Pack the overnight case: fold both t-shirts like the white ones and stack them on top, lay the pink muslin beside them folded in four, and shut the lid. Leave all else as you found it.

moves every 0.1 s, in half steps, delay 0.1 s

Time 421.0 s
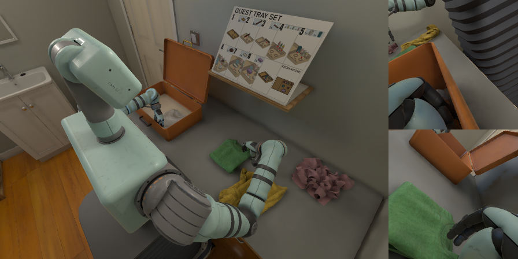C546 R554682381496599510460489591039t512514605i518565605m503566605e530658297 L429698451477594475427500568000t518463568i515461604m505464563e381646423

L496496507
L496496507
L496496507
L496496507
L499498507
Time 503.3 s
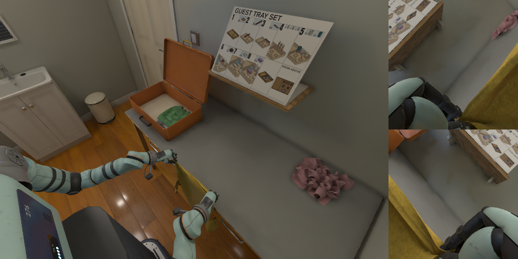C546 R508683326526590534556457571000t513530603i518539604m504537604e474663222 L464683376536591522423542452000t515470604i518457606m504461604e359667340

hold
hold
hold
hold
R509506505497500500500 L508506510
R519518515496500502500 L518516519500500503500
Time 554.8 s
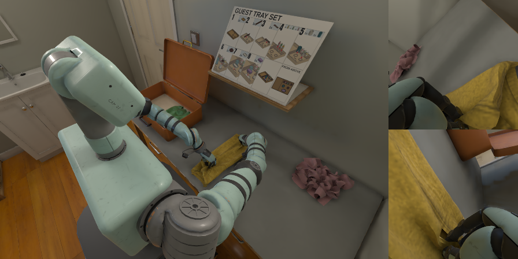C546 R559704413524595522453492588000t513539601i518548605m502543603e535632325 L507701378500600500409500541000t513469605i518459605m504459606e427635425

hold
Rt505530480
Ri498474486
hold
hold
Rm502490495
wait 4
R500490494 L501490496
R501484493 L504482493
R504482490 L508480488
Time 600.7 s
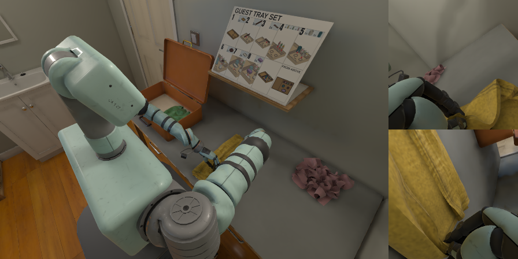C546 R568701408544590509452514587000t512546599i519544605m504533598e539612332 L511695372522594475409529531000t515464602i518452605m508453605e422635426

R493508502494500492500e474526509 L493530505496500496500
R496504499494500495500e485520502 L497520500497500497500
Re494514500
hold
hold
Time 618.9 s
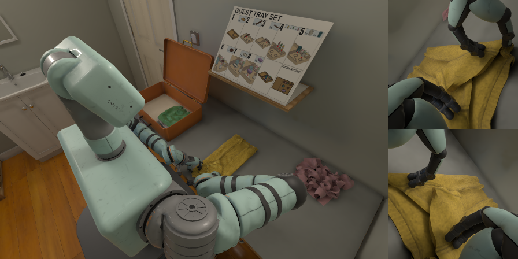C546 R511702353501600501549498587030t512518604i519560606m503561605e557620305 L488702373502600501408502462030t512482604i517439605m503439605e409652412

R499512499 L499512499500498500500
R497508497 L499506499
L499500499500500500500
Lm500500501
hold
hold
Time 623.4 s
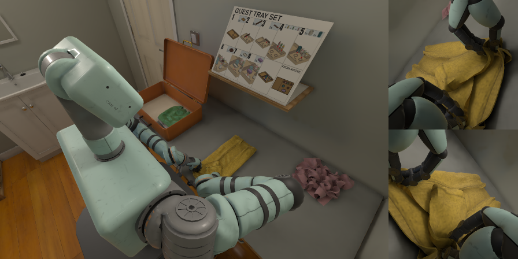C546 R511705354501600502549498587000t513536602i518546604m502545603e556622305 L489705374502600501408502461000t515463601i519452605m503454604e409652411

Rm501490495 Lt504470481
Ri498476487
Lm501511494
R500506494 L499504499i497525486
R488504484t505531480m501490495e496508502 L487502488
R474500472 L473500479
R464492465i498475486 L466490472500500503500
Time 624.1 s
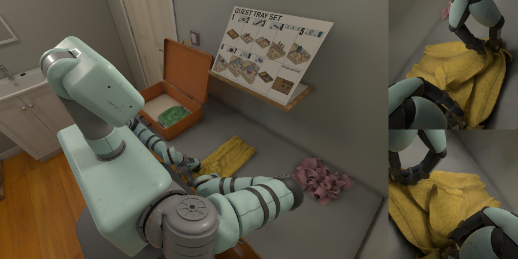C546 R510705352501600502549498587000t514537602i518546605m504545604e556622305 L488704373502600501408502461000t515462602i519452605m503455604e408653411

R464480465497498500500m500489494 L464480471e483504492
R479466478495498503500t505531480 L479468481497500506500
R496456496493500507500e514464505 L497456497495500509500
R507448507492500509500t505532480m503490495e519446509 L510446509492500509500i497526486
R513442512492500509500e520438507 L516442515491500510500
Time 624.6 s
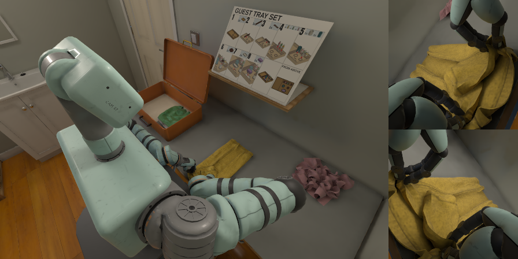C546 R505695348497600497549505587000t513537602i518546605m501544603e558619304 L483695369496600497408496461000t515461601i519452605m503457603e407653411

R516442515492500509500t505532479i498474485 L519444515491500510500t504471481
R519448515492500509500m503489494 L522448517492500509500m501509495
R524452521492500509500t505532479i498473485 L527452521492500509500
R528456525492500509500 L530456527492500509500t504470480m502509495
R533464529491500508500 L536462532493500507500i497527485
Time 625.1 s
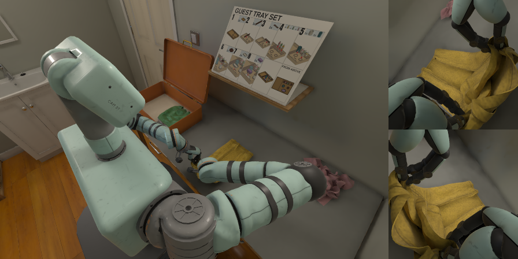C546 R510683352489599490548514587000t514536603i518546605m505545605e562605304 L489683374488599489409485462000t515460602i519452605m502458603e414649415

R536470532492500509500 L539468535493500507500
R537476533493500507500t505533478 L539478535493500507500m501509495
R539482532493500507500e500466500 L537484533493500507500
R539486532495500506500 L540486533495500506500
R539488535495500506500 L542488537495500506500
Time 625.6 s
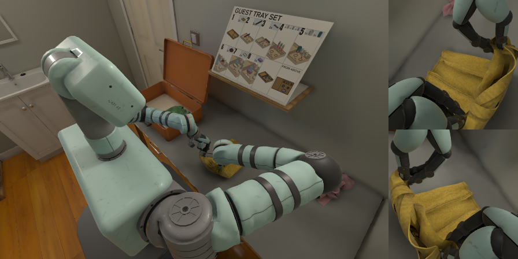C546 R520677361481597482546525585000t514536603i518545605m506545605e564593303 L499676384481597483410475464000t515460602i519452605m504457603e423642420

R540490536495500506500 L542492537495500506500
R540492536496502504500 L542494537496500504500
R539496535496502504500 L543494536496500504500
R539498535497500506500 L540498536496500504500
R537504533499500504500 L539506535497500503500
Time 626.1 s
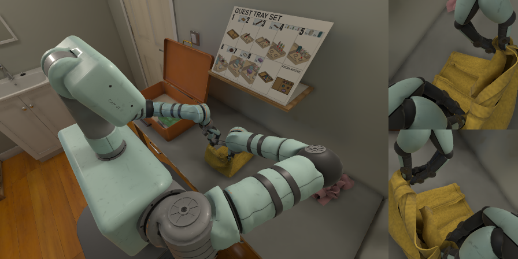C546 R531675371476594478545531583000t514536603i518545605m506545605e563589304 L511675394475594478412468465000t515460602i519452605m504457603e432637422

R537512531499500501500 L539512535499500501500
R537518531499500501500 L539518535499500501500
R536524532499500501500 L539522535
R533528529499500501500 L536526532499500501500
R531528528499500501500 L534528531
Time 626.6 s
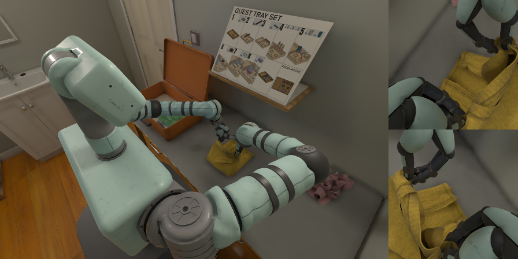C546 R543681381473593475544535583000t514536603i518545605m506545605e561596309 L524681405472593476413464466000t515460602i519452605m504457603e442636419

R531530525499500501500 L531530528500498500500
R530530524 L528532525500498500500
R527534524 L528534525
R525538523 L527536524
R522542520 L524542521
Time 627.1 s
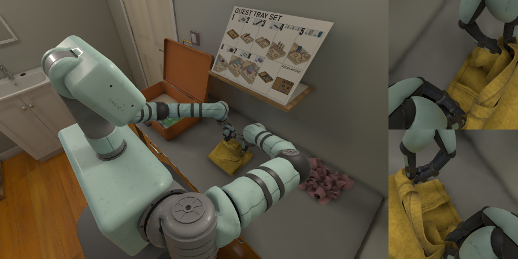C546 R551691389472592474544536582000t514536603i518545605m506544605e556607315 L532691413471592474413463466000t515460602i519452605m504457603e451636414

R521542519 L522542520
R516534515 L516534515
R509522508 L509522508
R503510503 L503510503
hold
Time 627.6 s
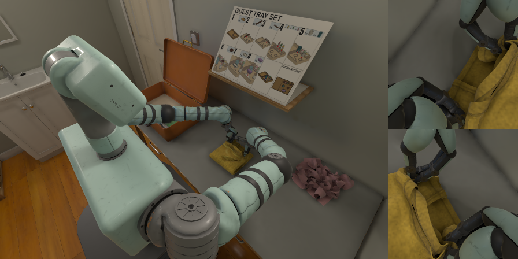C546 R556700392472593475544536582000t514536603i518545605m506544605e550616319 L537700417471592475413464466000t515460602i519452605m504457603e457636409

L499496499
hold
hold
hold
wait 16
R504498501503500497500 L506498505503502497500
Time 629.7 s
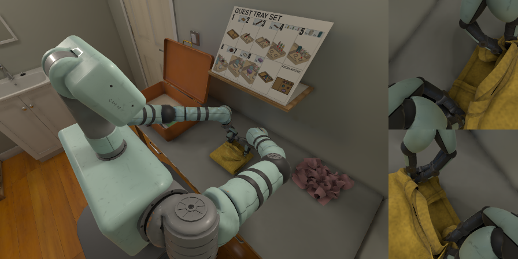C546 R556700392472593475544536583000t514536603i518545605m506544605e550616319 L537700417472593475413464466000t515460602i519452605m504457603e457636409

R509500505505500494500t505533479 L513498512507502493500
R512500508508500491500t503526486i498481490m498491495 L518498513509500490500t502478488i497522490m500506497
R510498507509500490500t501509497i499493497m498498499 L515496511509500490500t499496498i498509497m499499500
R507496504507500493500t500495501i500503500m499504501e502494504 L507496507507500493500t498509502i499500499m499494501
R504496501504500496500t500495501i500503500e500494503 L503496503504500496500t497510503m499494502
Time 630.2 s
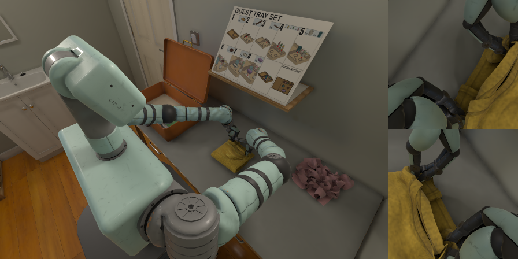C546 R558700395478596480546528584000t513535603i518546605m503545605e550616319 L541700420478596481411472464000t515461602i519451606m504457604e458635408

R501496499504500496500t500490501i499507500m501508500 L501496501504500496500t497515503i499497499m500490502
R500494500504500496500t500494501i499504500m500504500 Lt498509501i499497500m500495501
R500494500503500497500t500490500i500506500m500506500 L497496500501500496500t499507500i500494501m500494500
R501494499503500497500t500495500i500502500m500502500 L499494501503500494500t500501500i500498501m500499500
R503494500505500494500t500496500i500505500m500505500 L502492504505500494500t500504500i500495500m500496500
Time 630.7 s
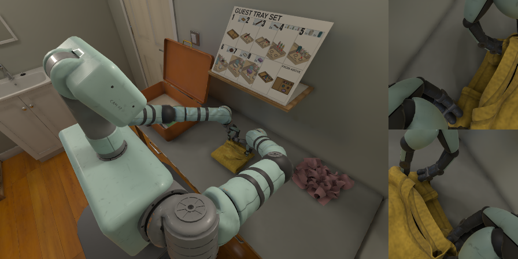C546 R560700395482597483547524585016t513524605i518553605m504553605e551614319 L542700421482597484410477464015t512475605i518447605m503447605e457636409

R507494504507500493500i500503500 L503492505507500493500
R519492512509498490500 L511492512509502490500
R529490518512498487500 L515490519512502487500
R532490518513498485500 L515488522513502485500
R531488514515498484500t500499500i500501500m500501500 L513488522513504485500i500499500m500499500
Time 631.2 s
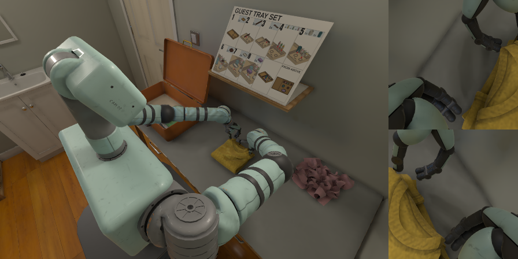C546 R566699400492599493547510587022t513522605i518556605m504557605e551614319 L545698426492599493407490463022t512478605i517443605m503444606e456636410

R521484503513492485500 L504484517513510485500
R514478491511484488500t500498500i500502500m500502500 L492480512511514488500t500502500i500498500m500498500
R510474482509480490500 L485476511509518490500
R513470479509480490500t500498500i500502500m500502500 L482468514509520490500t501503500i500498500m500498500
R516464476509480490500t500498500i500502500 L480464517509520490500m500498500
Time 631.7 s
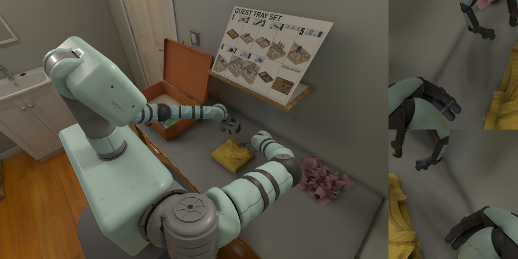C546 R572694399503600502537497593026t513520605i518558605m504559605e555612315 L545694431503600503403503475025t512480605i517441605m503442606e450637414

R514462475508480491500t500498500i500502500m500502500e524472468 L480464517508520491500i500498500m500498500
R512468478505484491500m500501500e517474478 L484468515508516494500t500501500
R509476484504490493500 L486474512505510494500
R504488490 L490486505503506497500
R500494494500498500500
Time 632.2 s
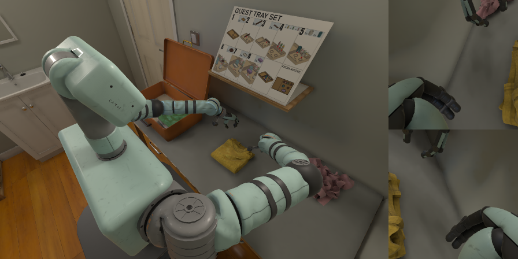C546 R576687394511599509523489597030t513518605i518560605m504561605e561606306 L541686435510599509401511489029t513482605i518439605m503440606e442635420

hold
hold
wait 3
R496498499
hold
hold
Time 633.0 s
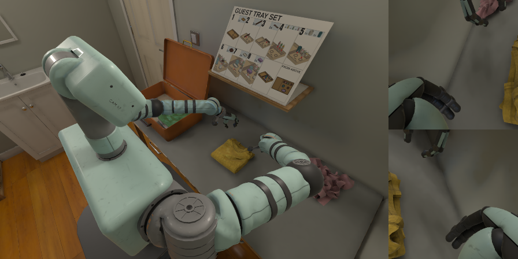C546 R576687394510599509522489597030t513518605i518560605m504561605e561605306 L541686435510599509401511490029t513482605i518439605m503439606e441635420

R497496497
hold
R494496495501496501500t500499500i500501500m500501500 L496496496500504500500t500501500m500499500
R488496489501490501500 L490496491499510499500
R482496484501482501500t500498500i500502500m500502500 L482496484499518499500t500502500i500498500m500498500
R478496480501474501500 L476498479499526499500
R473496479503470500500t500497500i500502500m500502500 L475498474499530499500t500503500i500497500m500498500
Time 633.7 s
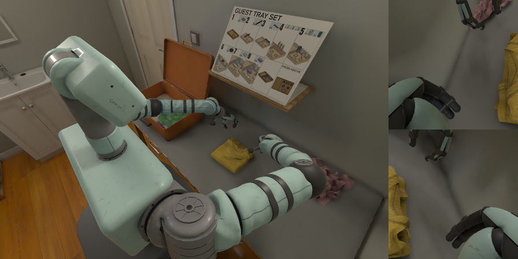C546 R574686393509599510515489598032t513518604i518562605m504562605e562603305 L539686433511599508401512497031t513483605i518439605m503438606e439635421

R472498477503470500500 L475496474499530499500t500502500
R472498477501468501500t500497500i500502500m500502500 L475496474499532499500t500503500i500498500m500498500
R473496479501468501500i500502500 L475498474497532500500
R473496479500470503500t500498500i500502500m500502500 L477498474496530499500t500502500i500499500m500498500
R472500480500470503500 L479498473496530499500i500499500
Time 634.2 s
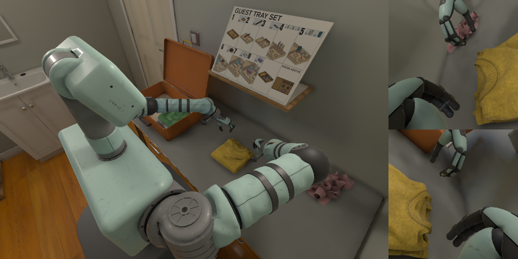C546 R567686388505599515486486598038t512514604i518564605m504564605e561593309 L533686427514599503404513526037t513486605i518435605m503436606e433634424

R469502483502470504500e488494519 L481502470496530499500
R468508488500470506500e491510516 L486508468494530500500
R467514492499470507500e490522518 L490512467494530500500
R466518493499470507500e490530518 L494516462493532499500
R467516498500472506500e489530515 L495516463494528500500
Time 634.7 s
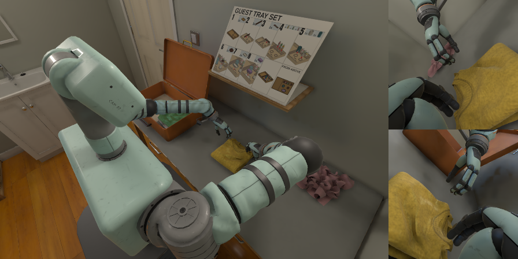C546 R559689384496599516459484590040t512513604i518565605m504566605e559592314 L528689418515599495416516551039t513487605i518435605m503434606e433637422

R476512497502480504500e492526512 L497512473496520502500
R483506498500488503500e493518507 L498506485497510500500
Re496510504 L497500492
L498498496500502500500
hold
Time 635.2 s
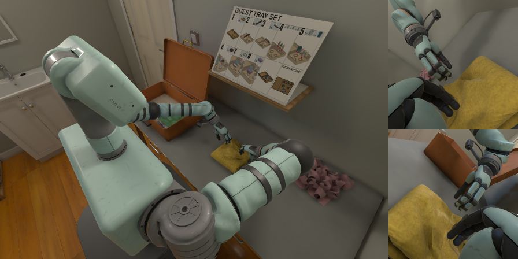C546 R553692384490598514445483582040t512513604i518565605m504566605e557597316 L528692412514598489425518563039t513487605i518435605m503434606e436639420

L499496499
hold
L499496499
R500498500
hold
hold
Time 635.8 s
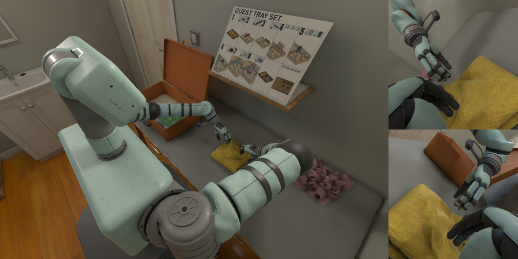C546 R553692384490598514445483582040t512513604i518565605m504566605e557597316 L528692412514598488425518564039t513487605i518435605m503434606e436639420

hold
R499500499 L497502497
R497506500 L498508496
R496512502e499524499 L498512496
R496516502 L498516496501498501500
R497518500 L498518496
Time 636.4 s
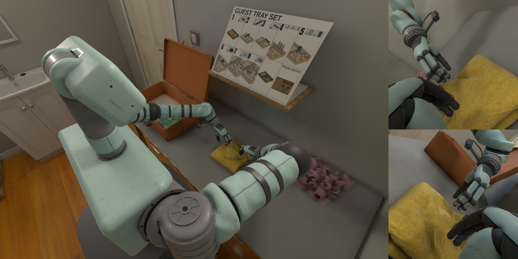C546 R553695385490598514445483582040t512513604i518565605m504566605e557600316 L528695412513598488425518564039t513487605i518435605m503434606e437640419

R497518500 L498518496
R496518499e497530495 L498518496
R497518500 L500520497
R500518497 L500518497
R497518497 L498516496
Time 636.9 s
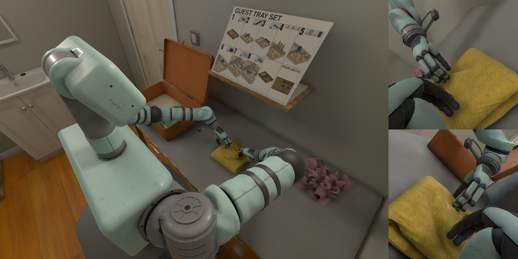C546 R553701385490598514445483582040t512513604i518565605m504566605e556606316 L528701411513599489425517563039t513487605i518435605m503434606e438642416

R499514499 L499514499
R499508499 L499508499
L499502499
hold
Lm500500499
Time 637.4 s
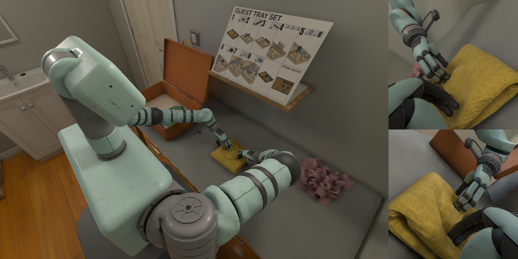C546 R553704385490598514445483582040t512513604i518566605m504566605e555610316 L528704411513599489425517563039t513487604i518434605m503434605e440643414

hold
hold
R499498499
hold
hold
Lt500501500
Rm500500499
Lm500500501
hold
hold
Lm501501500
Rm500499501
Li500500501
hold
hold
Lm499500500
hold
Li500500499
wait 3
Rm499500500
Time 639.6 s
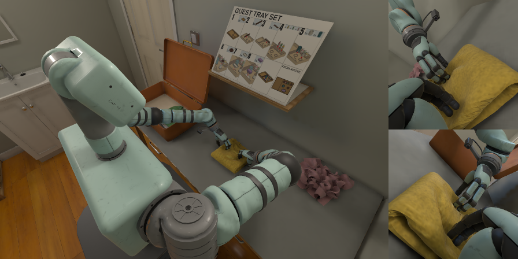C546 R553704385490598514445483582040t512513604i518566605m503566605e554610316 L528704411513599489425517563040t513487604i518434605m503434605e440643414

hold
R499500499 L497500497
R499502499 L497502497
R499502499 L499504499
Rm501500500 Lt501501501
hold
Rt501500500
Li501500500
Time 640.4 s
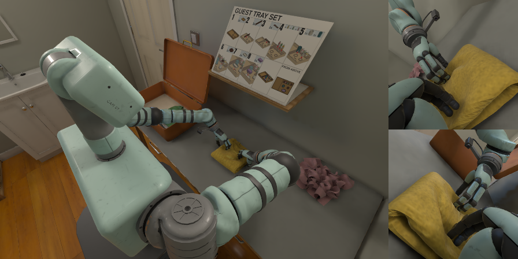C546 R553704385490598514445483582040t512513604i518566605m503566605e554611316 L528704411513599489424517563040t513487605i518434605m503434605e440643414

Lt501501500
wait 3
Li500499501
R500504497 Li499499501
R499506499
R499506499 Li499500500
Lt501501500
Rm500499500 Lm501500499
Li500500499
Rt501499501
hold
Lt501501500
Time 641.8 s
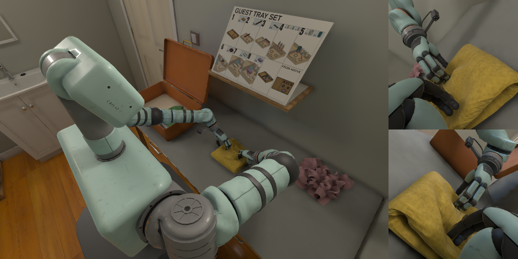C546 R553704385491599514445483582040t513513605i518566605m504566605e554611317 L528704411513599489425517563040t513487604i517434605m504434604e440643414

Lm500500501
Ri500499499
R497508497504500501500t500503500i500498500 L499504499499500499500t500498500i500503500m499503500
R496508499506500503500t501517497i500489499m500494499 L499504499497502497500t501492499i500505500m499502500
R497508500504500504500t502531491i499481496m500490497 L500504497496502496500t501481497i500511499m500505499
R495508503506500505500t504541483i499475492m500485496 L503504494494500495500t503468491i500519496m500509498
R496504502507502504500t504531484i499477491m500486496 L503504494494500495500t503470489i500519494m500511497
